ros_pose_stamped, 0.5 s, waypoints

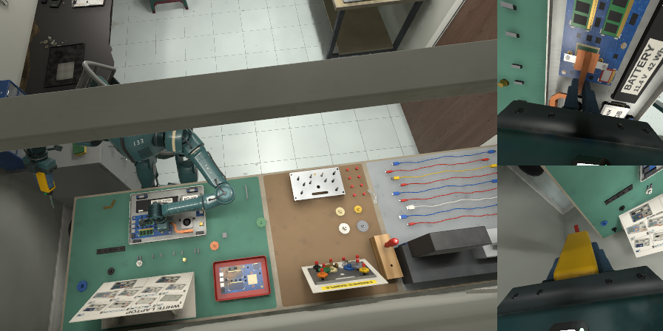R 340 -288 351, 57 -8 -81, 14 99 0, 42. L 379 166 55, 0 0 -100, -97 -25 0, 9. Base. Camera 659 643 1529, -39 -9 -92, -14 99 -3
right_pose: {position: {x: 0.3400, y: -0.2881, z: 0.3511}, orientation: {x: 0.066, y: 0.950, z: -0.021, w: 0.304}}
right_gripper: {position: 0.0418}
left_pose: {position: {x: 0.3793, y: 0.1660, z: 0.0554}, orientation: {x: -0.791, y: 0.612, z: -0.001, w: 0.000}}
left_gripper: {position: 0.0089}
base: {forward: 0.0000, left: 0.0000, turn_left: 0.000}

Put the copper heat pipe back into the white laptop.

right_pose: {position: {x: 0.3395, y: -0.2877, z: 0.3521}, orientation: {x: 0.066, y: 0.950, z: -0.021, w: 0.304}}
right_gripper: {position: 0.0323}
left_pose: {position: {x: 0.3788, y: 0.1646, z: 0.0456}, orientation: {x: -0.792, y: 0.610, z: -0.001, w: 0.001}}
left_gripper: {position: 0.0000}
